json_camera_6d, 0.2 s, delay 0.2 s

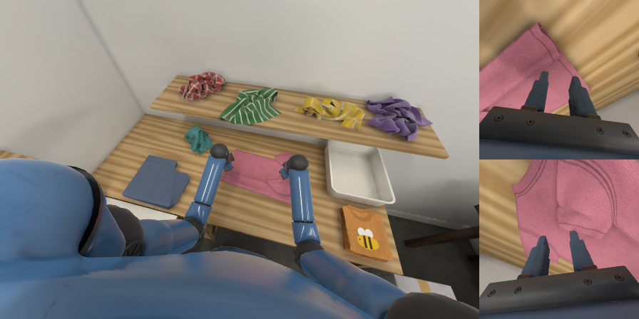R 248 79 857, 8 28 96, -88 46 -6, 35. L -64 32 890, 9 28 96, -42 -86 29, 35. Base. Camera 1610, 0 -57 -82
{"right": {"position": [0.248, 0.079, 0.857], "rotation": [0.461, 0.841, -0.285, -0.884, 0.463, -0.063], "gripper": 0.035}, "left": {"position": [-0.064, 0.032, 0.890], "rotation": [-0.903, 0.427, -0.042, -0.419, -0.859, 0.293], "gripper": 0.035}, "base": [0.000, 0.000, 0.000]}

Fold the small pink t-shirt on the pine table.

{"right": {"position": [0.250, 0.073, 0.861], "rotation": [0.420, 0.865, -0.274, -0.904, 0.427, -0.036], "gripper": 0.034}, "left": {"position": [-0.061, 0.026, 0.895], "rotation": [-0.878, 0.476, -0.047, -0.469, -0.839, 0.274], "gripper": 0.035}, "base": [0.000, 0.000, 0.000]}
